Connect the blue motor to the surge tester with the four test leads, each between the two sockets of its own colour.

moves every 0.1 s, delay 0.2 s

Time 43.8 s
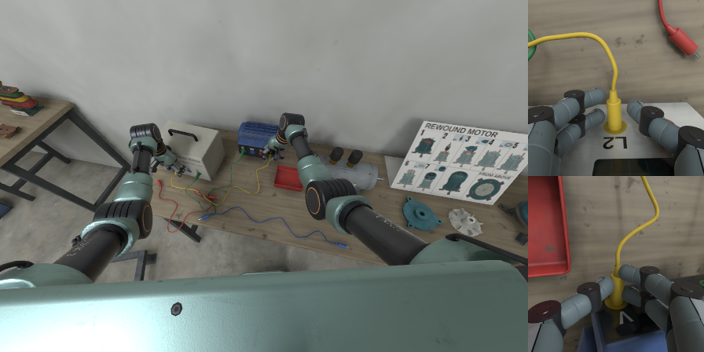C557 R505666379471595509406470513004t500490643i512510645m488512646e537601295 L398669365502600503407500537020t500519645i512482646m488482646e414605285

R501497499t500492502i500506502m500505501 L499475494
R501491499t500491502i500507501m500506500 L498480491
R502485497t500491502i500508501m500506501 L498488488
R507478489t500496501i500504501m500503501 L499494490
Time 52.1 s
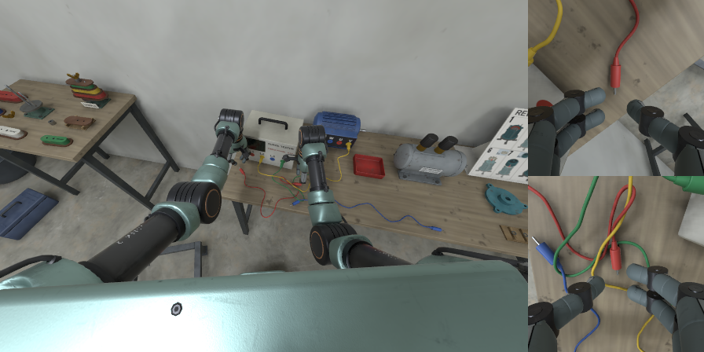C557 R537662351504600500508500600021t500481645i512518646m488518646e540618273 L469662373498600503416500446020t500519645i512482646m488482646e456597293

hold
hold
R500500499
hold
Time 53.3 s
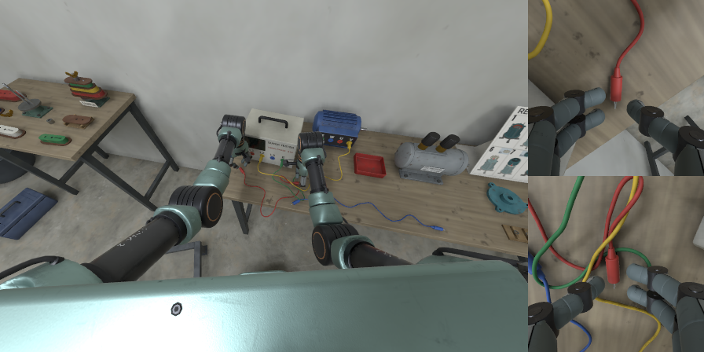C557 R537671352504600499504500600021t500481645i512518646m488518646e542619273 L471667371498600503416500445020t500519645i512482646m488482646e457599291

R500504499 L501511497
R499502499 L500509498
R497500499 L500506498
R495499499 L500504499t500498500i500502500m500502500
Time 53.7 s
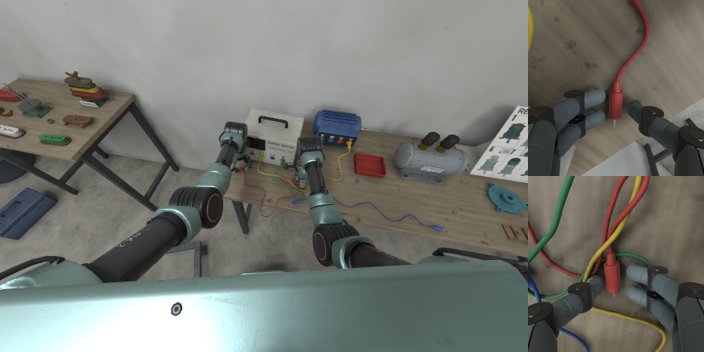C557 R537675352504600500504500600021t500481645i512518646m488518646e542620272 L472673370498600503416500445020t500519645i512482646m488482646e457600291

R495500498 Lt500495500i500504500m500505500
R496500497t500502500i500498500m500498500 L499501498
R498501497t500504500i500496500m500496500 L499501498t500495500i500504500m500505500
R499502498500499500500t500504500m500496500 Lt500495500i500504500m500505500
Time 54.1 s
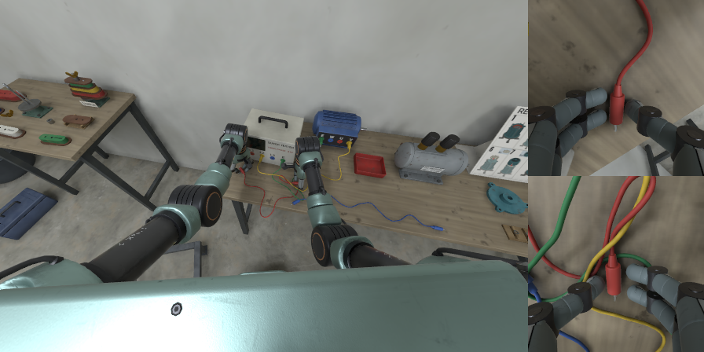C557 R536675352504600500504500600020t500481645i512518646m488518646e541620273 L472675370498600503416500445015t500516645i512484646m488485647e457599292

Rt500504500i500496500m500496500 Lt500498500i500504500m500501500
Rt500504500i500496500m500496500 Li500501500m500502499
Rt500504500i500496500m500496500 Lt500493497i500505498m500506498
Rt500500501i500496500m500495500 Lt500487494i500508496m500510496
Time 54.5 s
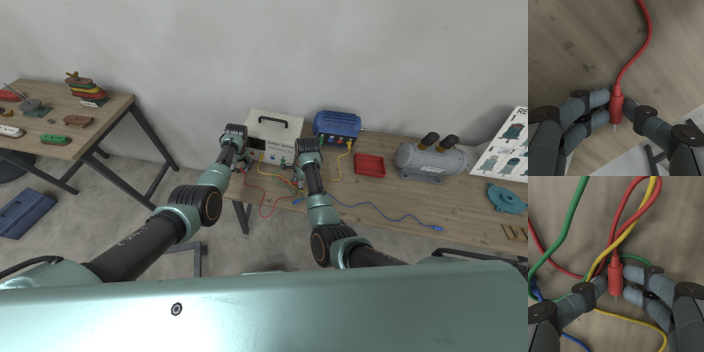C557 R535675352504600500504500600013t500484645i512514646m488514646e541620273 L472675370498600503416500445011t500514646i512486647m488487647e457599292

R500502500t500503499i500499500m500498500 Lt500485493i500510496m500512495
R503501500t500510497i500494498m500494498 Li500510496
R507499499t500516494i500490496m500490496
R510499499t500517493i500488496m500488495
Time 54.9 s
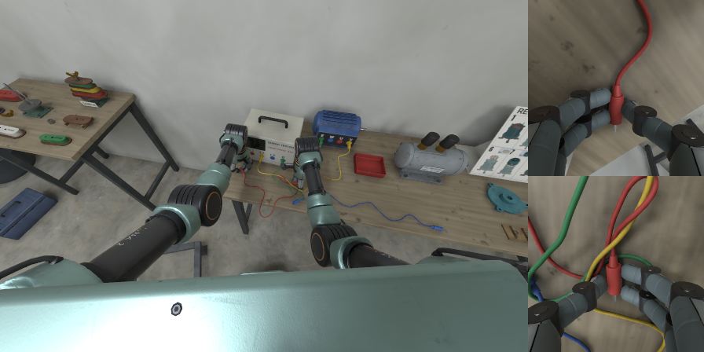C557 R535675352503600500503500600011t500484646i512513647m488512647e541620273 L472675370498600503416500445008t500513645i512487646m488488646e457599292

R511499499i500488495
R509499499
R505500499
Rt500512495i500491497m500491496
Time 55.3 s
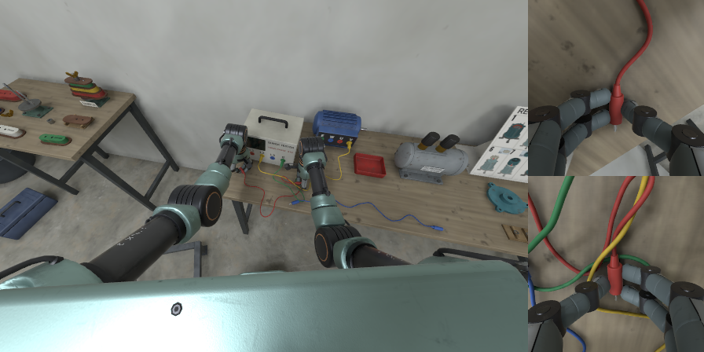C557 R540675351504600500504500600008t500487645i512512647m488512647e543620272 L472675370498600503416500445008t500513645i512487646m488488646e457599292

Rt500504498i500498499m500498498
Rt500497500i500503500m500504500
Rt500496500i500504500m500505500
Rt500496500i500504500m500505500
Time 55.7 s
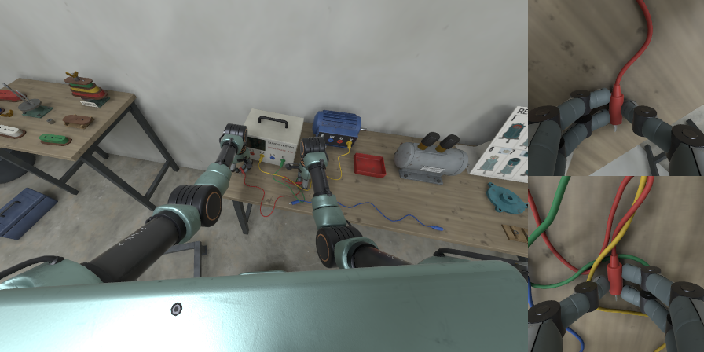C557 R540675351504600500503500600009t500486646i512513647m488512647e544620272 L472675370498600503416500445008t500513645i512487646m488488646e457599292

Rt500496500i500504500m500503500
Rm500501500
hold
R498499499i500502501
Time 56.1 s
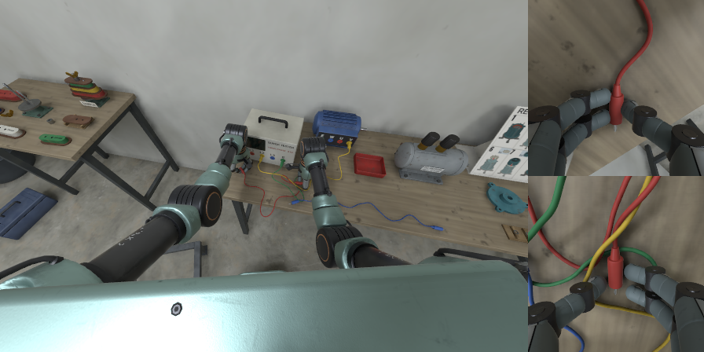C557 R540675351504600500503500600018t500482645i512516646m488517647e544620272 L471675370498600503416500445008t500513645i512487646m488488646e457599292

R496499499t500502499i500499500m500497499
R495500499t500509497i500494498m500493498
R495501500t500512496i500491497m500491497
Rt500511496i500492497m500492497
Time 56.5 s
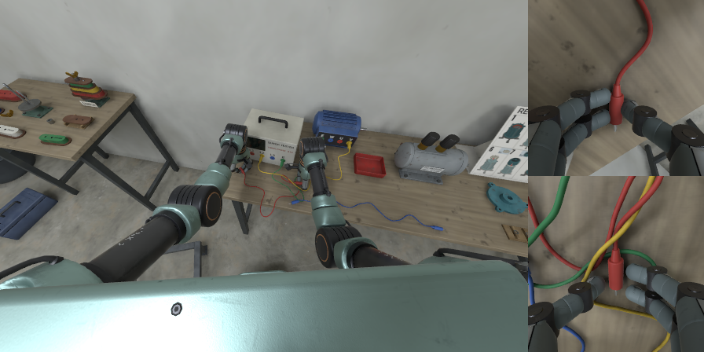C557 R539675351504600500504500600018t500482645i512517646m488516646e544620272 L471675370498600503416500445008t500513645i512487646m488488646e457599292

R499500499t500510496i500492497m500493497
R500500499
Ri500491498m500493498
Rt500509496
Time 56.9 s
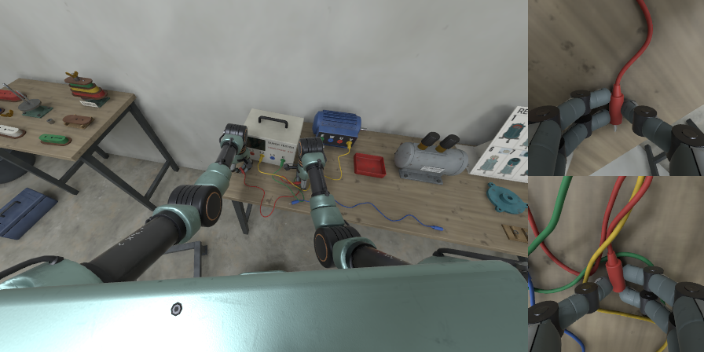C557 R538675351504600500504500600006t500489643i512514645m488511644e543620272 L471675370498600503416500445008t500513645i512487646m488488646e457599292

hold
Rt500510496i500491497
R501497499500501500500
R503493499500502500500
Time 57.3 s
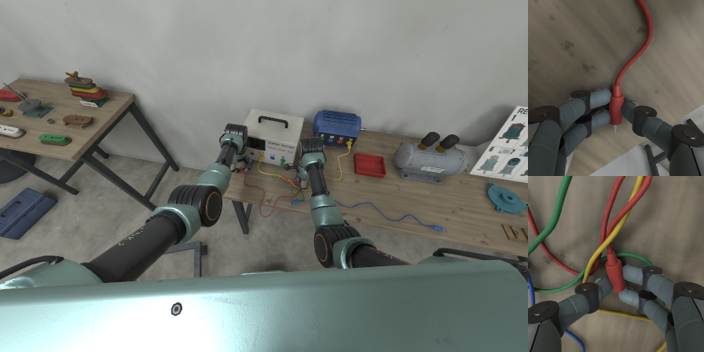C557 R539675351504600500504500600006t500489643i512513645m488510645e543620272 L472675370498600503416500445008t500513645i512487646m488488646e457599292

R511488498500504500500
R519485498500505500500
R526489497500506500500
R529495496500506500500
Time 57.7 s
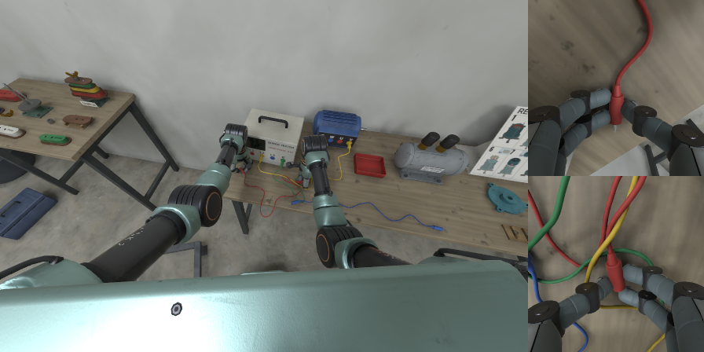C557 R542672351503600500508500600006t500489643i512513646m488510645e544621272 L472675370498600503416500445008t500513645i512487646m488488646e457599292

R530499496499506500500
R530499497500506500500
R530500497500505500500
R530501496500505500500
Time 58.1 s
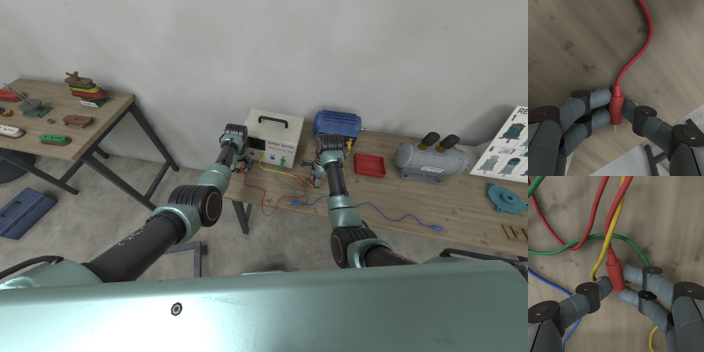C557 R554670350503600499517500599005t500489643i512513646m488510645e554622271 L471675370498600503416500445008t500513645i512487646m488488646e457599292

R526505497500506500500
R521509497500506500500
R514510497500505500500
R507507498500504499500t500509497
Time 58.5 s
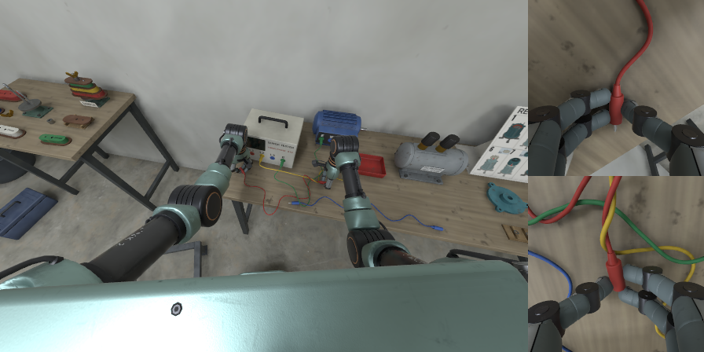C557 R566672348503600499525500597005t500489643i512513646m488509645e564622270 L471675370498600503416500445008t500513645i512487646m488488646e457599292

R503504499t500504499i500496499m500498499
Rt500499500i500501500m500501500
Rt500498499i500502500m500502500
Rt500497499i500503500m500504500
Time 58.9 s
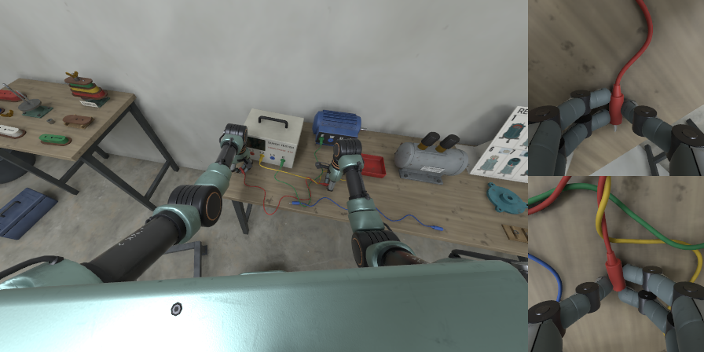C557 R569675348504600499530500596006t500488644i512514646m488509645e567622269 L471675370498600503416500445008t500513645i512487646m488488646e457599292

Rt500497500i500503500
Rt500496501m500505501
Rt500496502m500505502
Rt500496502i500502501m500505502
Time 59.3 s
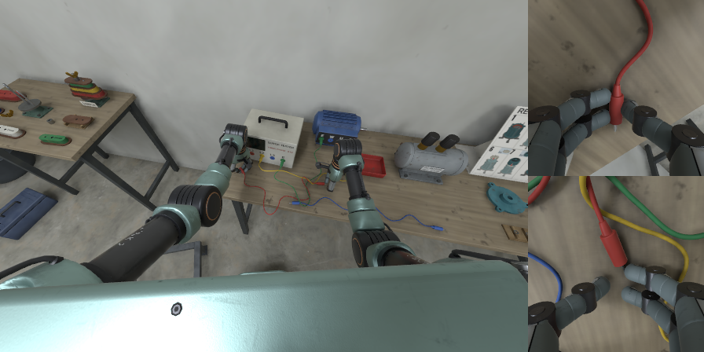C557 R569675348504600499529500596012t500485643i512517646m488513645e567622269 L471675370498600503416500445008t500513645i512487646m488488646e457599292

Rt500497501
hold
hold
Rt500499500m500501500
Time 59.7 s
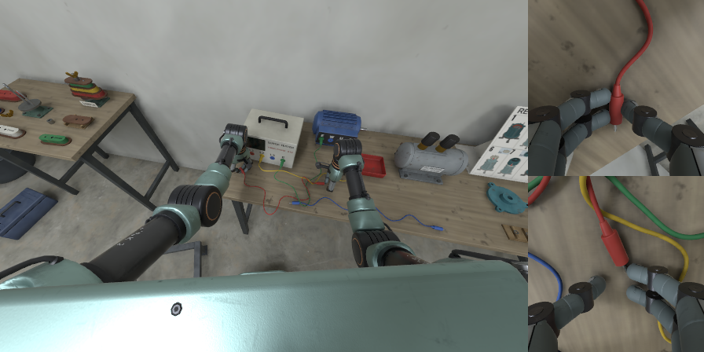C557 R569675348504600499529500596020t500482645i512518647m488518646e567622269 L471675370498600503416500445008t500513645i512487646m488488646e457599292

R499499500
R498499503500494500500
R498498506500487501500
R496498507500483501500
R494499506500482500500
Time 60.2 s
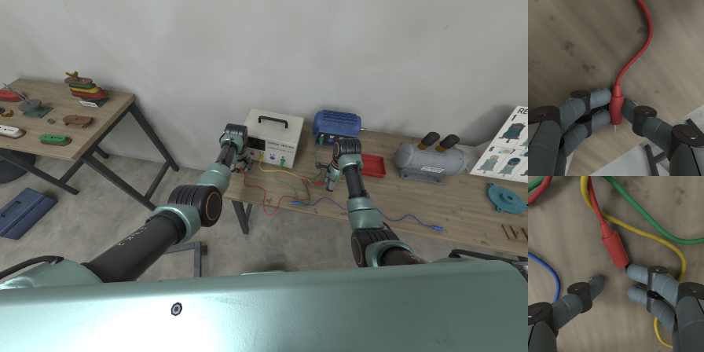C557 R569675349503600499523500597022t500480645i512519647m488519647e567621270 L471675370498600503416500445008t500513645i512487646m488488646e457599292

R490499503501483500500
R487499500501485500500
R486499498500490500500
R486499498
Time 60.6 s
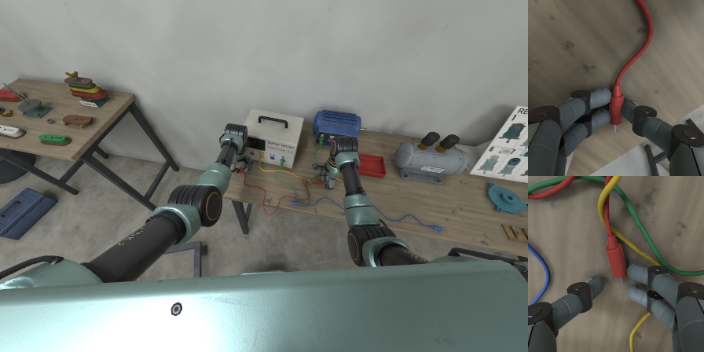C557 R566675351503600500498500600022t500480645i512519647m488519647e565621272 L471675370498600503416500445008t500513645i512487646m488488646e457599292

R489499498
R492499499
R495499499
hold
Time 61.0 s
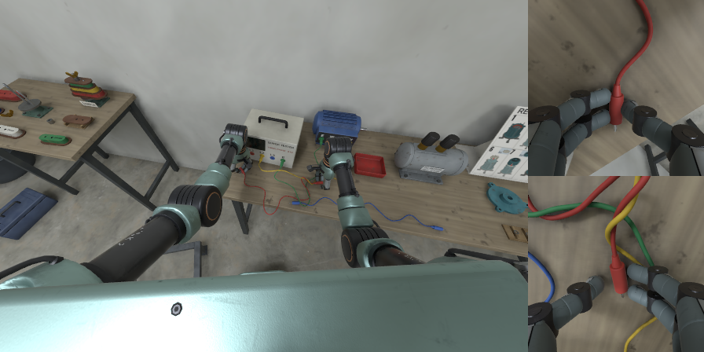C557 R560675351503600500492500600022t500480645i512519647m488519647e561621271 L471675370498600503416500445008t500513645i512487646m488488646e457599292

hold
hold
R499500499500494499500
R498500499500489499500
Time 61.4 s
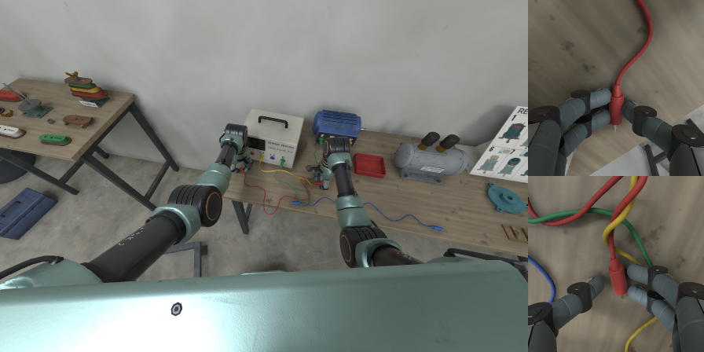C557 R560675351503600500492500600022t500480645i512519647m488519647e560621271 L471675370498600503416500445008t500513645i512487646m488488646e457599292

R497501498500490500500
R498502498500494501500t500503500i500495500m500496500
R498502498t500504500m500495500
R499502498500499500500t500504500i500494500m500495500
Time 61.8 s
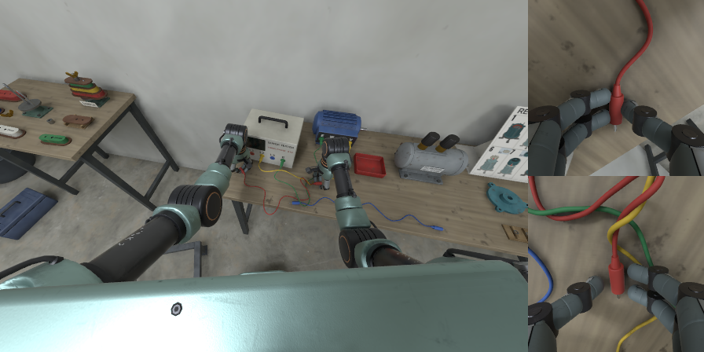C557 R559675351504600501481500598022t500480645i512519647m488519647e559622271 L471675370498600503416500445008t500513645i512487646m488488646e457599292

Rt500504500i500494499m500495500
Rt500504500i500493499m500495500
Rt500504500i500499499m500495500
Rt500503499i500497499m500497499
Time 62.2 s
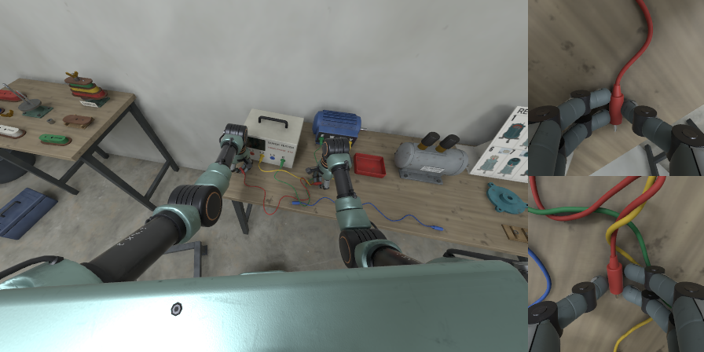C557 R559675351503600502478499598014t500484645i512516647m488514647e559622270 L471675370498600503416500445008t500513645i512487646m488488646e457599292

Rt500509497i500492498m500492497
Rt500514494i500488496m500488495
R499500499t500515493i500488495m500487494 L500499499
R499494498m500487495 L500492499498500498500
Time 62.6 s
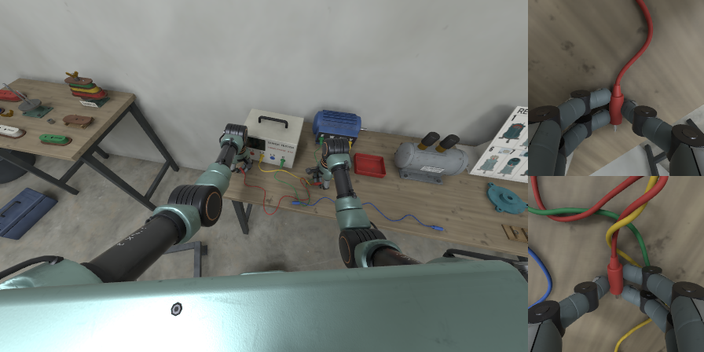C557 R559675351503600501478499598009t500486645i512513646m488512647e559622271 L471675370498600503416500445008t500513645i512487646m488488646e457599292

R499485498 L498482498496500496500
R499475497 L488472494497499496500
R499473495 L478468487498500498500
R498479493 L467471481500500500500
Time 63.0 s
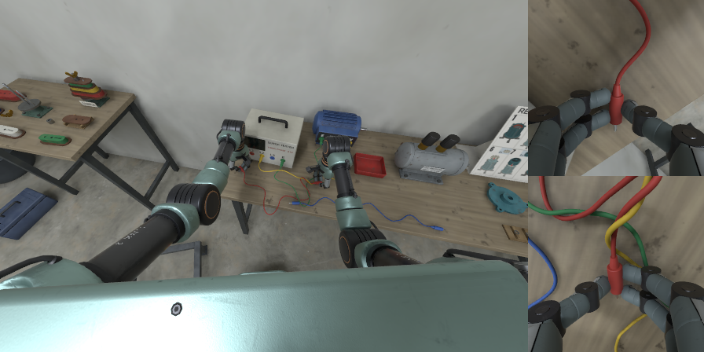C557 R559672350503600501478500598008t500487645i512512646m488512647e559622270 L471672370501600500416501445008t500513645i512487646m488488646e456599292

R498487492 L459477478502500502500
R498493493 L462485480502500503500
R498497495 L473492486502500504500
R499499497 L485496491
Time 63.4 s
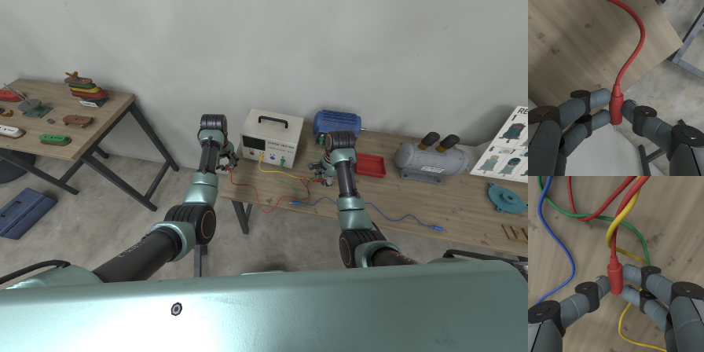C557 R558664348503600501478500598008t500487645i512512646m488512647e559622270 L456659362501600501417501445008t500513645i512487646m488488646e452609283

L495498496501500501500
hold
hold
hold
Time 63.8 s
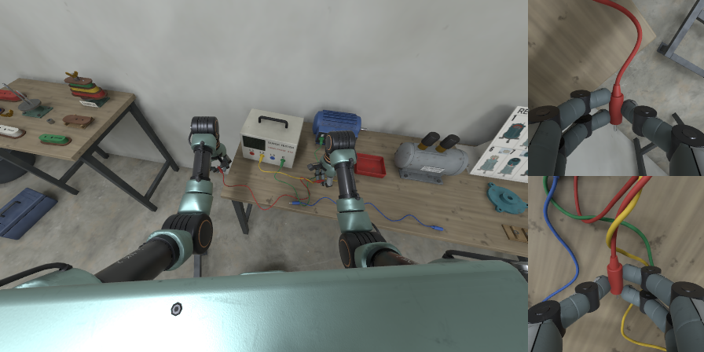C557 R558663347503600501478500598008t500487645i512512646m488512647e559623269 L451658359498600503417500445008t500513645i512487646m488488646e450613279

hold
L500500500
hold
hold
L499499499
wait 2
B503494500
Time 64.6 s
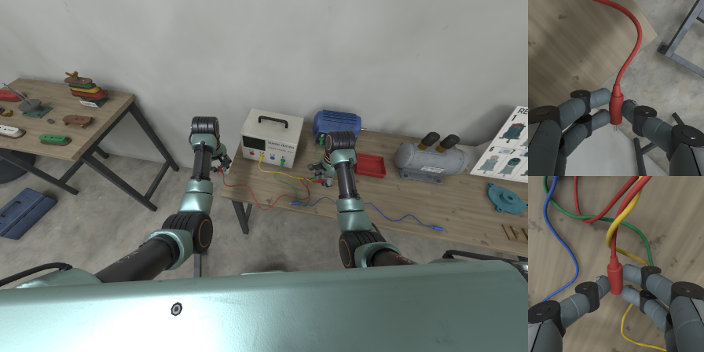C557 R558663347503600501478500598008t500487645i512512646m488512647e559623269 L451658360498600503417500445008t500513645i512487646m488488646e450613279

B509482500
B515468500
B520459499
B521457499
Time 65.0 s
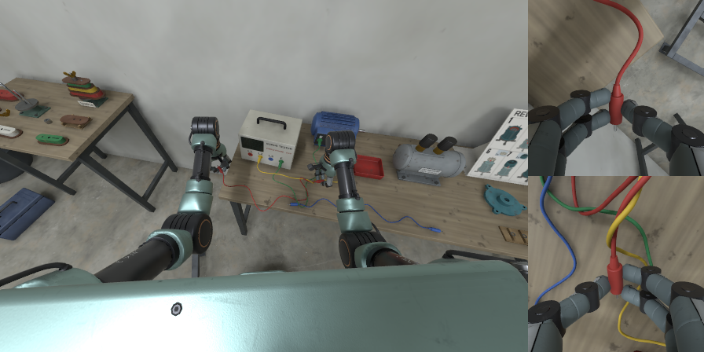C557 R559663348504600501478500598008t500487645i512512646m488512647e560623269 L452658360499600504417501445008t500513645i512487646m488488646e450613280

B519462499
B512475500
hold
hold
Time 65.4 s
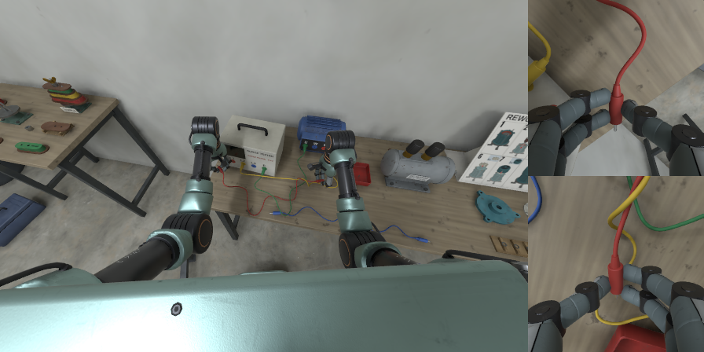C557 R557664346502600500478500598008t500487645i512513646m488512647e555622267 L450658359497600503417499445008t500513645i512487646m488488646e446613277

Li500510496m500512495
hold
hold
hold
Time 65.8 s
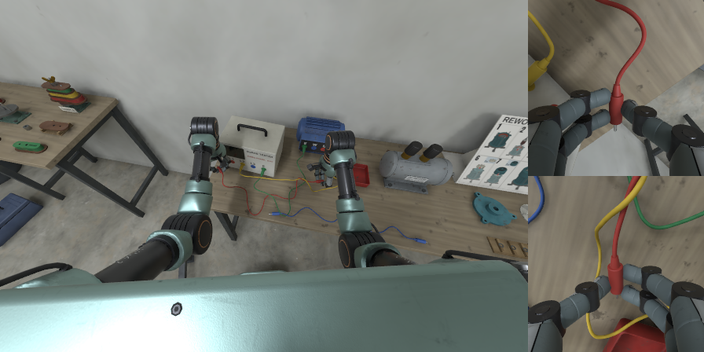C557 R558663347503600501478500598008t500487645i512513646m488512647e560623269 L451658360498600503417500445008t500513645i512487646m488488646e450613279

hold
hold
hold
hold
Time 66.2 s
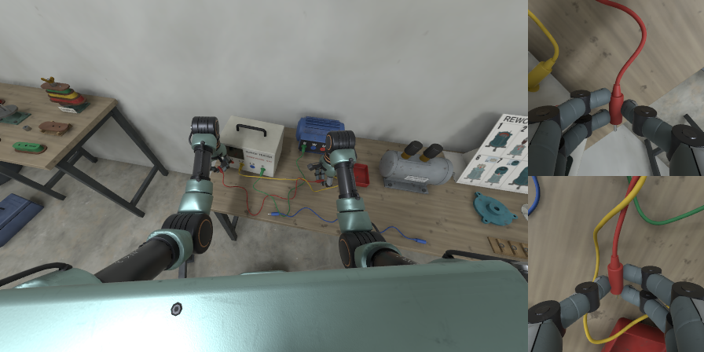C557 R558664347503600501478500598008t500487645i512513646m488512647e558622268 L450658360498600503417500445008t500513645i512487646m488488646e449613279

hold
R501493504500496500500 L501499500500503500500
R501485510501490499500 L502499500500508500500
R503481518502482498500 L503499501500514499500
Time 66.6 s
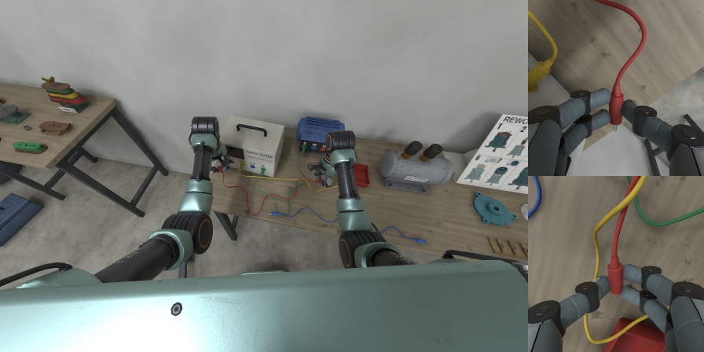C557 R558663347503600501478500597008t500487645i512513646m488512647e559623269 L451658360498600503416500445008t500513645i512487646m488488646e450613279

R504480525503476497500 L504499501499518499500
R505485529504473497500 L504499502499520499500
R505492531504471497500 L505499502500522499500
R506497531505471497500 L505499501501522500500
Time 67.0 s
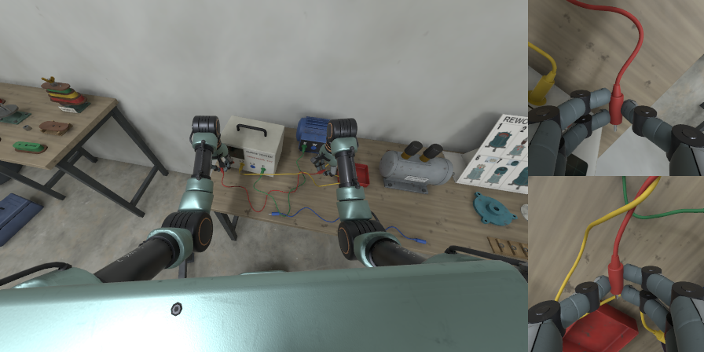C557 R560656356505600505450498587008t500487645i512513646m488512647e559619275 L452658361500600502406501465008t500513645i512487646m488488646e450612280

R506498530505471498500 L506499501501522500500
R506500527505470499500 L505500501501522500500
R505503524506470499500 L504502502500522499500
R503509517506473500500 L503508501500520499500
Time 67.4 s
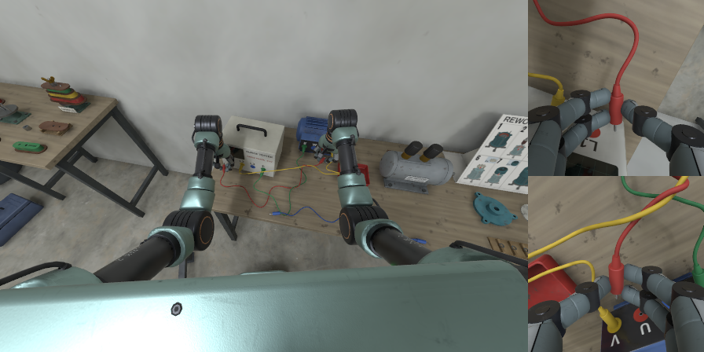C557 R562655368505599513422496562008t500488645i512513646m488512647e560614283 L454658361501600503400501493008t500513645i512487646m488488646e451611280

R502513509504477500500 L501513500501518500500
R501511503503485500500 L500512498501512501500
R500506500502493500500 L500507498501505501500
R499502498501497500500 L500503499501501501500
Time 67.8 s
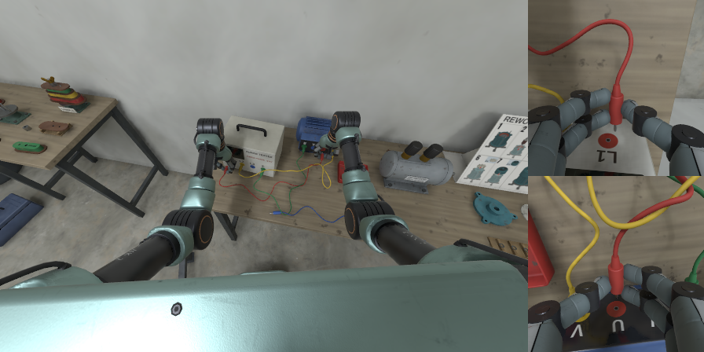C557 R563659377499598521403494524008t500487645i512513646m488512647e563612285 L456663362502600503403501526008t500513645i512487646m488488646e450611281

hold
R500499499
hold
R500499499
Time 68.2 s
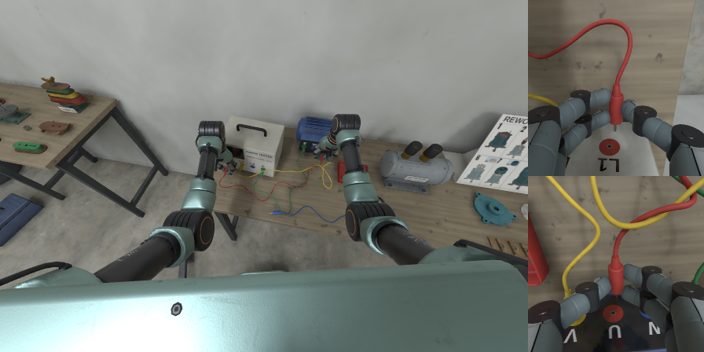C557 R563661377498597522402493519008t500487645i512513646m488512647e564613285 L456664362501600504404500528008t500513645i512487646m488488646e451612280

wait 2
R501499502 L501499501500501500500
R503498505 L503499504
R504498506 L504498507499502500500
R504498506 L504498507
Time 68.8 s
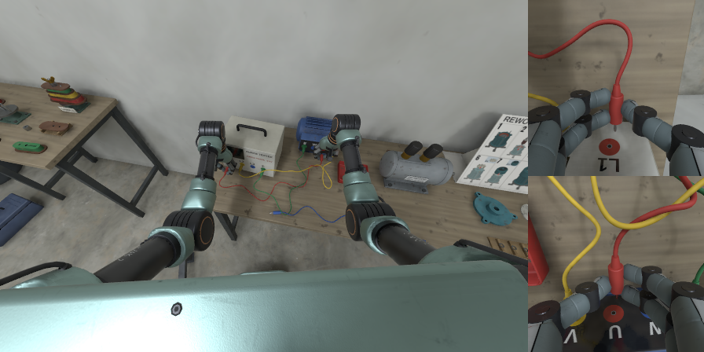C557 R563661378498597522402493519008t500487645i512513646m488512647e564613285 L456664363501600504404500529008t500513645i512487646m488488646e451611281

R503499506 L504499506
R503498506 L503499505500501500500
R502498505 L502499505
R501499505 L502499506500500500500
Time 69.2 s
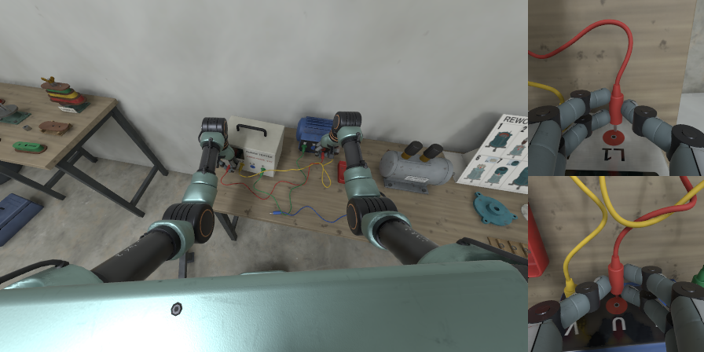C557 R565661380498598522402493519008t500487645i512513646m488512647e564610288 L457664365501600503405500530008t500513645i512487646m488488646e451608284

R501498507 L502498506
R501497508501500500500 L502497507501500500500
Rt500513494i500487495 L501498505
R501498503
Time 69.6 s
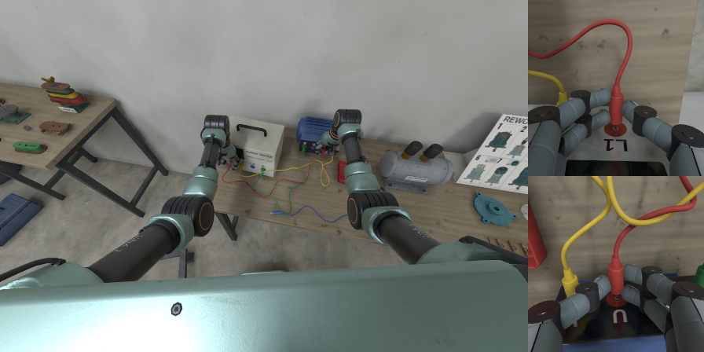C557 R566661384498598522402493519008t500488645i512513646m488512647e564608291 L459664369501600502405500531008t500513645i512487646m488488646e451605288

R501498503
hold
Rt500510496i500490497m500490496 Lt500490496i500508497m500509496
R500498501t500503499i500497499m500497499 L500499500t500497499i500503499m500503499
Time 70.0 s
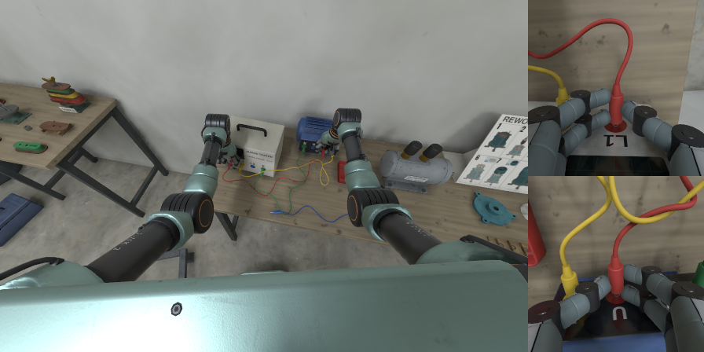C557 R566661385497598522402493519008t500487645i512513646m488512647e564607292 L459664370501600502405500531008t500513645i512487646m488488646e451604289

R500498499500500500500t500499500i500501500m500501500 L500499498500500500500t500501500i500499500m500499500
R500498497499500500500t500498500i500502500m500502500 L499499497t500502500i500498500m500498500
R500499495498499500500t500497500i500503500m500503500 L499499496500501500500t500502500i500497500m500497500
R499499493495497501500 L498500495500502500500
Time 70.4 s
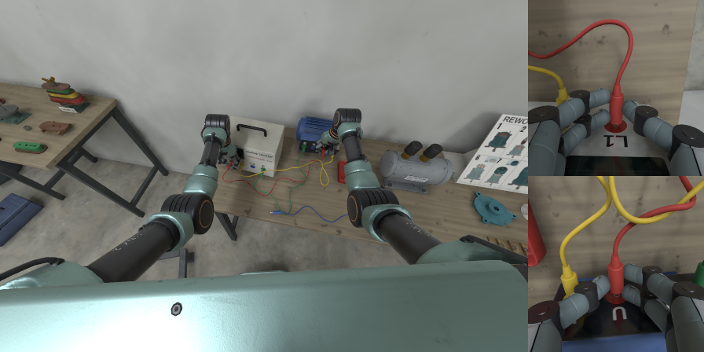C557 R566661384497598522402493519011t500486645i512515647m488513647e564607292 L459664369501600502405500531011t500515645i512486646m488487646e451604288

R498499493492496502500i500501499 L498500495500503500500
R498500494491496502500m500503500 L498501495500504500500t500501500m500498500
R499501495492497502500t500504500i500496500m500494499 L499502496500504500500t500496500i500503500m500504500
R499501497495498501500 L499501498t500495500
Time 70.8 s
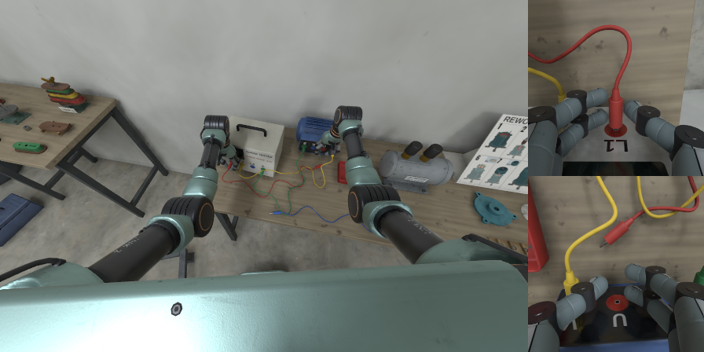C557 R566661382495599513402493516016t500483645i512517646m488515647e564605293 L458664368501600502406500534015t500516645i512484646m488485646e451606287

R499500499t500504500 L500500500i500504500m500505500
Rt500504500i500495500m500495500 Lt500501500i500504501m500500499
R500498500t500504500i500495500m500496500
R500497502t500504500i500495500m500496500 L500498502t500493497i500503499m500505498
